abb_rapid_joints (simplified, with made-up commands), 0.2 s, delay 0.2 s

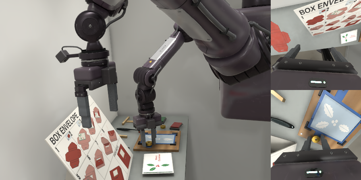R joints 102 30 -132 99 -53 5 -160, 465 -172 31, 0 0 -100, -69 -72 0, 34. L joints 154 56 -134 124 -83 34 147, 384 269 311, -1 0 -100, 0 -100 0, 110. Torso joints 792. Base. Camera 24 788 511, 44 -87 -23, -90 -43 -8
T_ROB_R: MoveAbsJ [102.1,30.5,-132.2,99.4,-53.0,4.6,-159.6], v10, fine, tool0;
T_ROB_R: g_MoveTo 33.8;
T_ROB_L: MoveAbsJ [154.2,55.5,-134.2,124.1,-83.4,33.5,147.2], v10, fine, tool0;
T_ROB_L: g_MoveTo 110.0;
Set_torso [792.3];
Set_base [0.0,0.0,0.0];

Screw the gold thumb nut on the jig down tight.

T_ROB_R: MoveAbsJ [102.1,30.5,-132.2,99.4,-53.1,4.6,-159.4], v10, fine, tool0;
T_ROB_R: g_MoveTo 0.0;
Set_base [0.0,-0.1,0.0];
